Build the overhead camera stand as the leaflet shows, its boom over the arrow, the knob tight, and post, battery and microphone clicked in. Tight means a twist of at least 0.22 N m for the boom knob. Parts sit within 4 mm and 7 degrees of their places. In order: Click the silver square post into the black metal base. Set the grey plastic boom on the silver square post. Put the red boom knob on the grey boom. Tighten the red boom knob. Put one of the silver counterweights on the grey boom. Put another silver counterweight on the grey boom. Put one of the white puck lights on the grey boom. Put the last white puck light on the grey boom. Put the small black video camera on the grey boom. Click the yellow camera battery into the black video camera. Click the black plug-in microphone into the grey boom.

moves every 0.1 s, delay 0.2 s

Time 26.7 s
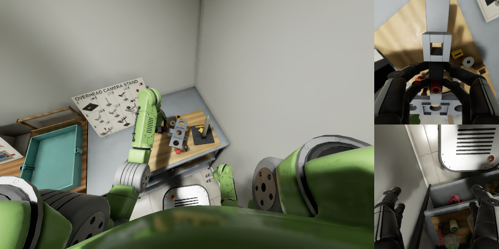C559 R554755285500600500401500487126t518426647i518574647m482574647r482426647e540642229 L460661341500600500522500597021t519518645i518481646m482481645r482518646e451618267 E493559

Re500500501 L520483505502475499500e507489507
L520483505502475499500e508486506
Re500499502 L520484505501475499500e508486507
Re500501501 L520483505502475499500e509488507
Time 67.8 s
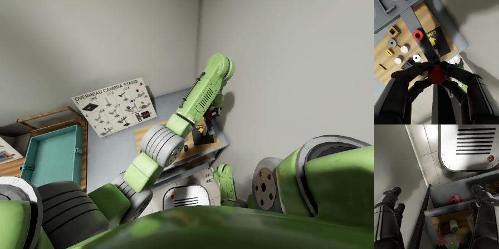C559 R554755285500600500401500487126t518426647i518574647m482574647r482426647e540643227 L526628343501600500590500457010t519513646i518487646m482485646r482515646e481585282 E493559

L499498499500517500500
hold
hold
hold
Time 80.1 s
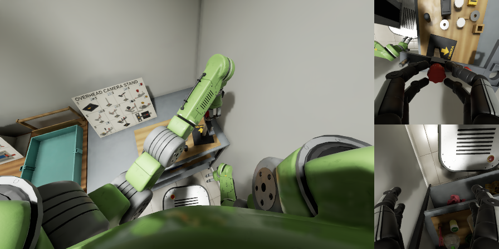C559 R554756285500600500401500487126t518426647i518574647m482574647r482426647e540643228 L526628342501600500456500590029t519523647i518478647m482478647r482523647e481589283 E493559

L499499499500448500500e500501501
L499499499499448500500e500500500
L499499499499448499500e500500501
L499499499500447500500e499500500
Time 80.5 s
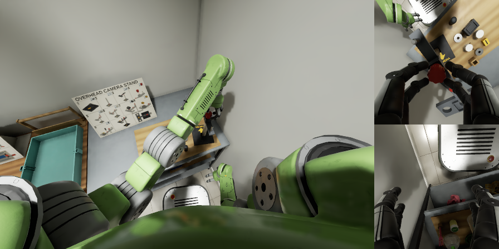C559 R554756285500600500401500487126t518426647i518574647m482574647r482426647e540643228 L526628343500600500406500534029t519523647i518478647m482478647r482523647e481589283 E493559

L499499498500447500500e500500500
L499499498500448500500e500500500
L499500499500448500500e499500500
L499499499500447500500e499500501
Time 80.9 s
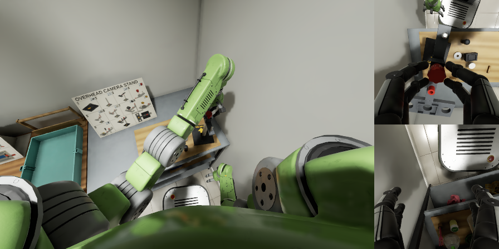C559 R554756285500600500401500487126t518426647i518574647m482574647r482426647e540643228 L526628342501600500409500458029t519523647i518478647m482478647r482523647e481589284 E493559

L499499499500447499500e500501500
L499499499500449499500
L499499499500458500500
L499499498500469500500
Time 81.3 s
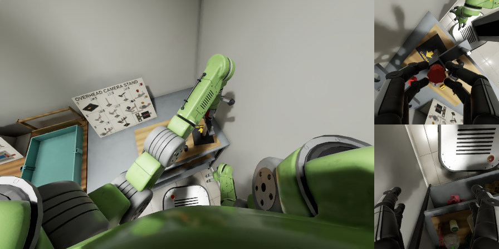C559 R554756285500600500401500487126t518426647i518574647m482574647r482426647e540643228 L526628343501600500465500406029t519523647i518478647m482478647r482523647e481589284 E493559

L499499498500484500500
L499500498500495500500
hold
hold
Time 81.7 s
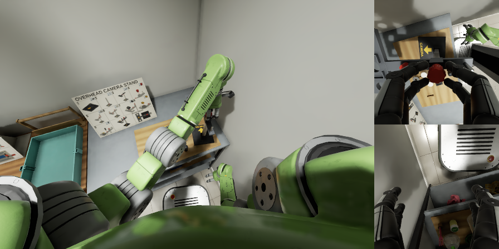C559 R554756285500600500401500487126t518426647i518574647m482574647r482426647e540643228 L526628342501600500511500401029t519523647i518478647m482478647r482523647e482591284 E493559

hold
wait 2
L499500499
hold
hold
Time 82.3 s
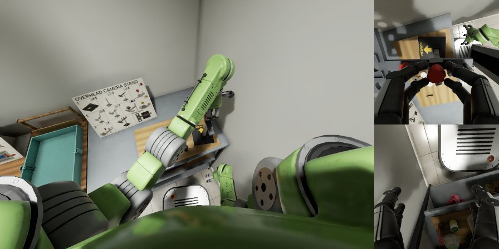C559 R554756285500600500401500487126t518426647i518574647m482574647r482426647e540643228 L526628342501600500511500401029t519523647i518478647m482478647r482523647e482591284 E493559

hold
Lt500494500i500506500m500506500r500494500
Lt500489500i500511500m500511500r500488500
L498499499500501500500t500493500i500506500m500506500r500493500
Lt500496499i500507498m500507498r500493498
L499499499500502500500t500494496i500512494m500512494r500488494
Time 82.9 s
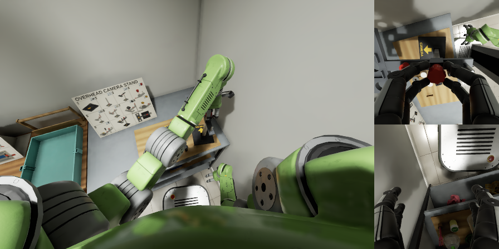C559 R554756285500600500401500487126t518426647i518574647m482574647r482426647e540643228 L526628343501600500511500401020t519518647i518482647m482482647r482518647e482592284 E493559

L499499499500504500500t500492496i500513494m500513494r500486494
L499499499500505499500
L499498498501505499500t499493497
L499498498501505500500r500487495
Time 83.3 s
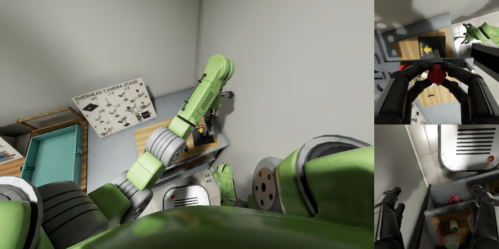C559 R554756285500600500401500487126t518426647i518574647m482574647r482426647e540643228 L526629343500600500507500400012t519514646i518486646m482486646r482515646e482591284 E493559

L499498498500506500500i500512495m500511496
L499498499500506500500t499491497i500514495m500513495r500485494
L499498499500508500500t499490496i500516494m500515494r500483493
L499498498500518500500i500516493m500516493r500482492
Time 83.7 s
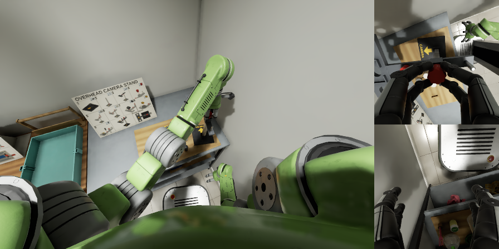C559 R554756285500600500401500487126t518426647i518574647m482574647r482426647e540643228 L526629342501600500500500400012t519514645i518486645m482486645r482515646e482591284 E493559

L499498498501529500500
L499498498501529500500
L499498498500523500500
L499498499500519500500e499492500
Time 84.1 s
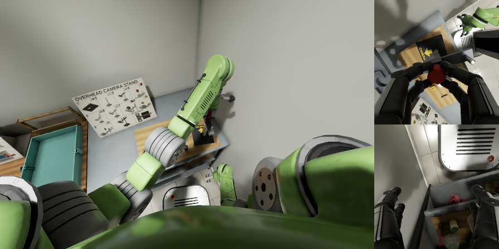C559 R554756285500600500401500487126t518426647i518574647m482574647r482426647e540643228 L526629342501600500480500402011t519513646i518486646m482486645r482514646e481590283 E493559

L499498499500518500500
L499498498500517500500
L499498498501520500500
L499498499501533500500
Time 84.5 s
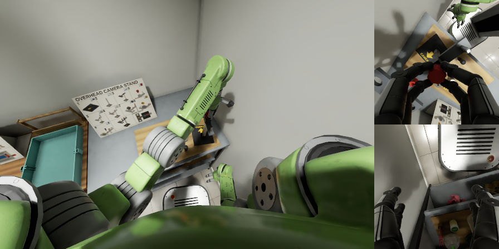C559 R554756285500600500401500487126t518426647i518574647m482574647r482426647e540643228 L526630342501600500445500416011t519513645i518486645m482487645r482514646e481589283 E493559

L499498498500546500500
L499498499500552500500e500498500
L499498499501554500500
L499498499501555500500e500499500
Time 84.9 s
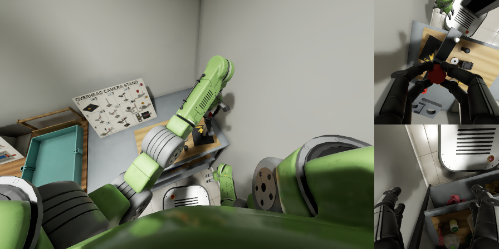C559 R554756285500600500401500487126t518426647i518574647m482574647r482426647e540643228 L526630342501600500413500450011t519513645i518486645m482486645r482514646e481586282 E493559

L499498499500554500500e500499501
L499498499500555500500e500500501
L499498499501554500500e500500500
L499498499501547500500
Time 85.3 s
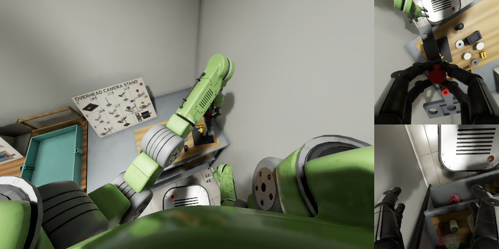C559 R554755285500600500401500487126t518426647i518574647m482574647r482426647e540643228 L526629343501600500404501527011t519513645i518486645m482487645r482514646e481585283 E493559

L499498499501541500500e500499500
L499498499500533500500
Re500500500 L499498499500527500500e500501501
L499498499501525499500
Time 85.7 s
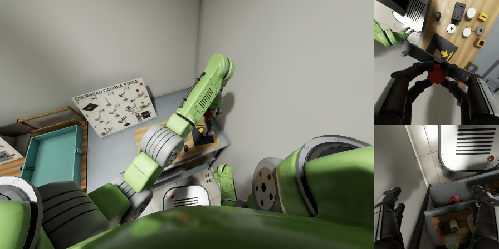C559 R554755285500600500401500487126t518426647i518574647m482574647r482426647e540643228 L526628343501600500444500583011t519513645i518486645m482487645r482514646e481585283 E493559

L499498499501525499500e500501500
L499498499500524500500
Re500499500 L499498499500523500500e501502501
L499498499501517500500
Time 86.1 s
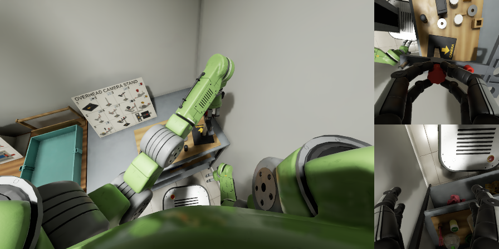C559 R554755285500600500401500487126t518426647i518574647m482574647r482426647e540643228 L526628343501600500480500598011t519513645i518486645m482487645r482514646e481585282 E493559

L499498499501512500500
L499498499500509500500
L499498499500508500500
L499498499500508499500
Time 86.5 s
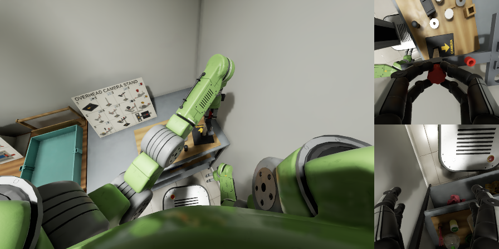C559 R554755285500600500401500487126t518426647i518574647m482574647r482426647e540643228 L526628343500600500506500600011t519513645i518486645m482487645r482514646e481585283 E493559

L499498499500508499500
L499498499500508500500
L499498499501509500500m500515494
L499499499500498500500
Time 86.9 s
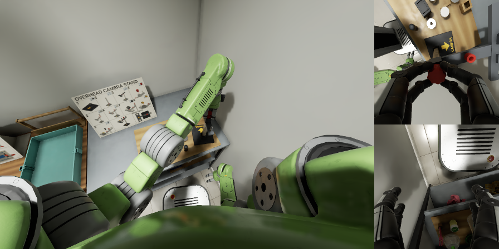C559 R554755285500600500401500487126t518426647i518574647m482574647r482426647e540643228 L526628343501600500518500598011t519513645i518486645m482487645r482514646e480585283 E493559

hold
hold
hold
hold
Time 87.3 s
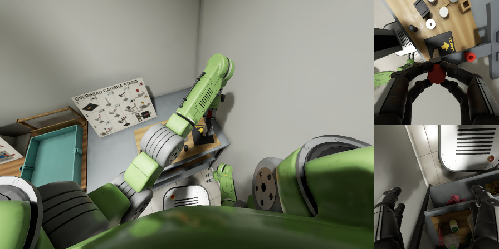C559 R554755285500600500401500487126t518426647i518574647m482574647r482426647e540643228 L526628343500600500519500598010t519513645i518486645m482486646r482514646e481585283 E493559

L499499498500506499500
L499499498500513499500e500503500
L499499499500514500500
L499499499501512500500
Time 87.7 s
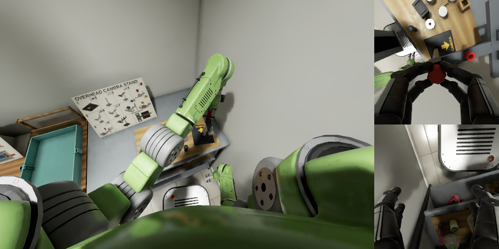C559 R554755285500600500401500487126t518426647i518574647m482574647r482426647e540643228 L526628343501600500522500598010t519513645i518486645m482487646r482514646e480584283 E493559

L499499499501510500500
Re500499500 L499499499500509500500e500502501
L499499499500497500500e500501501
Le499500499
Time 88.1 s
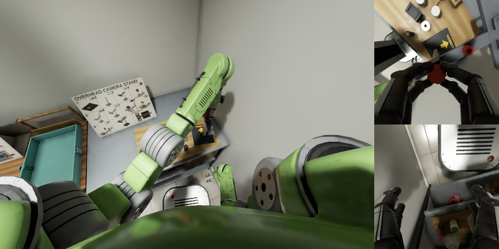C559 R554754285500600500401500487126t518426647i518574647m482574647r482426647e539643227 L526628343501600500539500592010t519513645i518486645m482487646r482514646e480584283 E493559

hold
hold
hold
L499499499500507500500
L499499499500513500500e500501501
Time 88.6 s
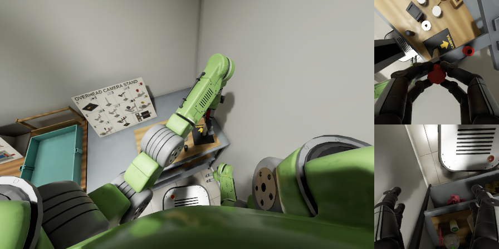C559 R554755285500600500401500487126t518426647i518574647m482574647r482426647e540643228 L526628343501600500536500593010t519513645i518486645m482487646r482514646e481585283 E493559

L499499499500514500500
L499499499500513500500
L499499499501517499500e500502500
L499499499501521499500
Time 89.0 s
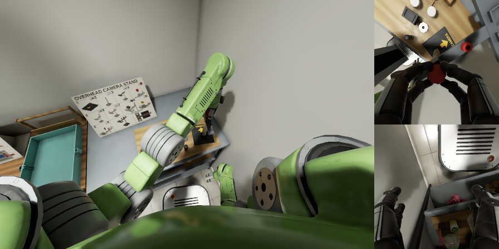C559 R554754285500600500401500487126t518426647i518574647m482574647r482426647e540643227 L526628343500600500551500586010t519512645i518486645m482487646r482514646e481584283 E493559

L499499499500518500500i500517493m500516493
L499499499500512500500
Re500499500 L499499499501509500500e500503500
L499499499501509500500
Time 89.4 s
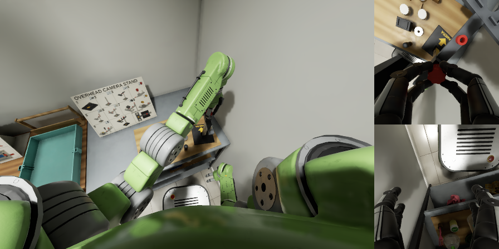C559 R554754285500600500401500487126t518426647i518574647m482574647r482426647e540643227 L526627343501600500570500572010t520512645i518486645m482488645r482514646e481584283 E493559

L499499499500499500500
hold
hold
hold
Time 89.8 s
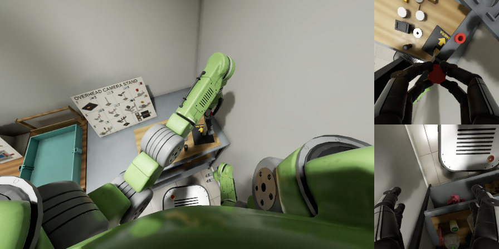C559 R554754285500600500401500487126t518426647i518574647m482574647r482426647e539643227 L526627343501600500572500569010t520512645i518486645m482488645r482514646e481585283 E493559

hold
L499499499500505500500
L499499499500508500500
L499499499500508500500
L499499499500506499500
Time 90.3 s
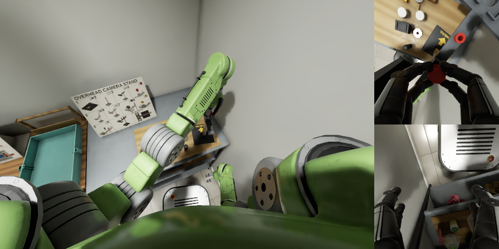C559 R554754285500600500401500487126t518426647i518574647m482574647r482426647e539643227 L526627343501600500575500566010t520512645i518486645m482488645r482514646e481584283 E493559

L499499499500506499500
L499499499500507500500
L499499499501506500500
hold
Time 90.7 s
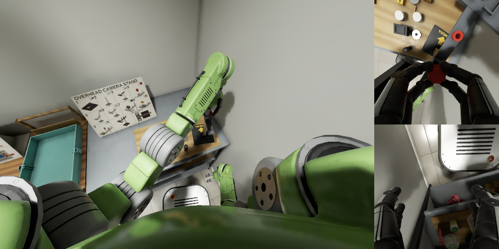C559 R554754285500600500401500487126t518426647i518574647m482574647r482426647e540643227 L526627343501600499580499560010t520512645i518486645m482489645r482514646e481584283 E493559

L499499499500502500500
hold
hold
Lt499492496i500516493m500514493r500484493
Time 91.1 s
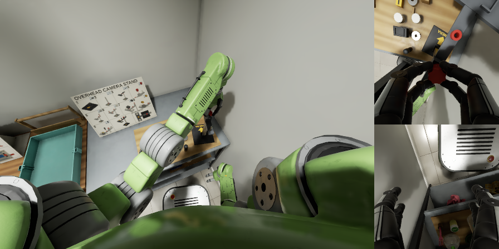C559 R554754285500600500401500487126t518426647i518574647m482574647r482426647e539643227 L526627343501600500582499558010t520512645i518486645m482489645r482514646e481584283 E493559

Lt499496498i500511496m500508496r500489496
Lt499504500i500501499m500498499r500499499
Lt499509502i500494501m500491502r500507501
Lt498510502i500493501m500489502r500508501
Lt498509502i500493501m500489502r500508501
Lt498503501i500496501r500504501
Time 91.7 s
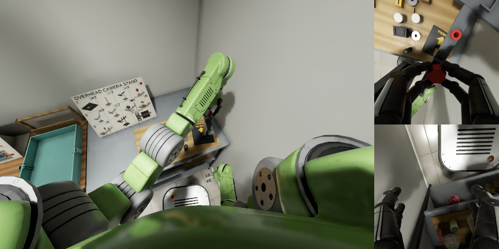C559 R554754285500600500401500487126t518426647i518574647m482574647r482426647e539643227 L526627343501600500582499557018t520517646i518483646m482484646r482517646e481584283 E493559

Lt499500500i500499500m500499500r500501500
Lr500499500
hold
Lm500501500
hold
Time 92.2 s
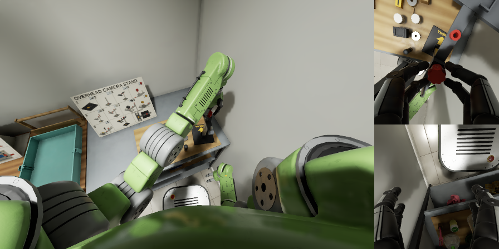C559 R554754285500600500401500487126t518426647i518574647m482574647r482426647e539643227 L526627342501600500582499557027t518522647i518478646m482478647r482522647e481584283 E493559

hold
L499489499t500505500i500495500m500495500r500505500e501498502
L498480500t500511500i500489500m500489500r500511500e502494504
L493478504500497500500t500516500i500484500m500484500r500516500
L485483508500493499500
L472497513500484498500
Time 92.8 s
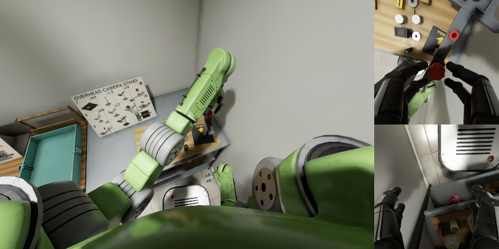C559 R554754285500600500401500487126t518426647i518574647m482574647r482426647e539643227 L526623343501600500582499557036t518526647i518474647m482474647r482526647e481582283 E493559

L462512514499476498500
L459526508499470498500
L462535500499468498500e477532489
L469542492498468498500
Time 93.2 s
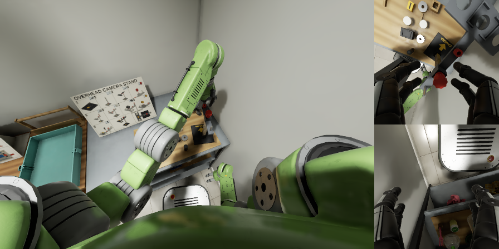C559 R553754285500600500401500487126t518426647i518574647m482574647r482426647e539643227 L515621348503600500568498574060t518538647i518462646m482462647r482538647e475583285 E493559

L477545487498469498500
L484549486498471498500
L488551487498475498500
L491552490499485499500
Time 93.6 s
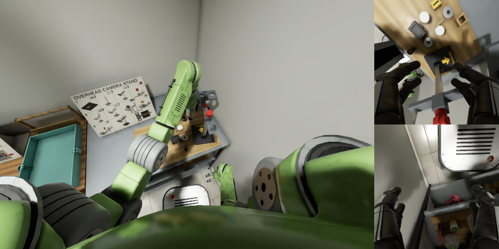C559 R554753285500600500401500487126t518426647i518574647m482574647r482426647e540643226 L503638346507600500527498596060t518538647i518462646m482462647r482538647e467599280 E493559

L492553492500494500500
L494552493
L495549494
L496540495
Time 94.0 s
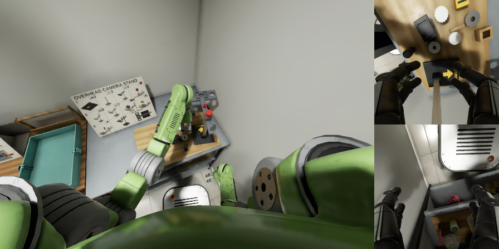C559 R554753285500600500401500487126t518426647i518574647m482574647r482426647e540643227 L498661342508600500503500600060t518538647i518462646m482462647r482538647e463615274 E493559

L498528496
L499514498
hold
L500500499
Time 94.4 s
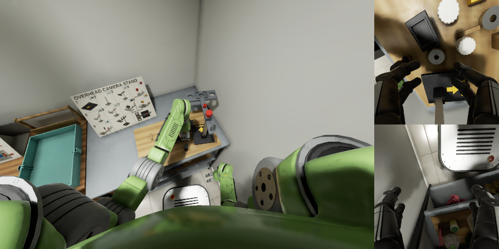C559 R554753285500600500401500487126t518426647i518574647m482574647r482426647e540643227 L497678341508600500503500600060t518538647i518462646m482462647r482538647e461623270 E493559

hold
L500501499t500497500i500503500m500503500r500497500
L502508499t500496499i500505499m500506499r500494499
L504517499t500486497i500520496m500521496r500479496
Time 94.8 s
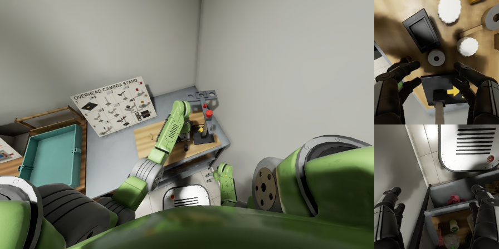C559 R554753285500600500401500487126t518426647i518574647m482574647r482426647e540643227 L497679341509600500503500600060t518538647i518462646m482462647r482538647e461624270 E493559

L504523499t500498500i500503500m500503500r500497500
L503525499i500497501m500497501r500503501
L501521499r500509502
L500515499
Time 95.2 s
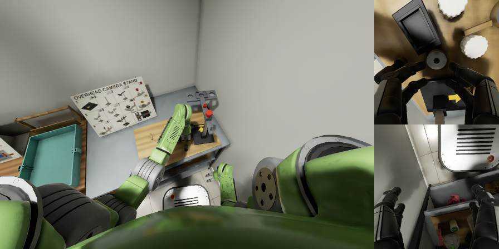C559 R554753285500600500401500487126t518426647i518574647m482574647r482426647e540643227 L498687341508600500503500600042t518531646i518472645m482473646r482527645e462626270 E493559

L499508499
L499503498
hold
hold
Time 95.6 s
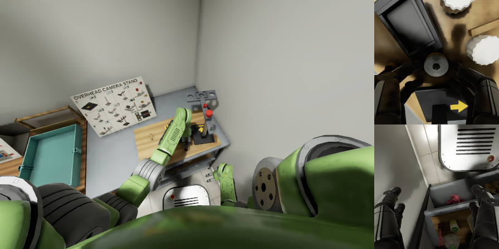C559 R554753285500600500401500487126t518426647i518574647m482574647r482426647e540643227 L499693341508600500503500600052t518534647i518466646m482466647r482534647e462628270 E493559

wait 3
L500499500
hold
L500499499
hold
